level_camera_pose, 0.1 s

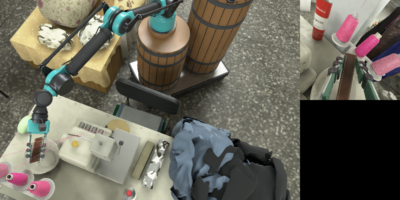R -457 1021 196, -11 43 -90, -93 -35 -6, 33. Camera 1223, 3 91 42, 100 -3 0
R386755299489543410407465494033

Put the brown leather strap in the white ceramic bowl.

R385757294485540410406467501000
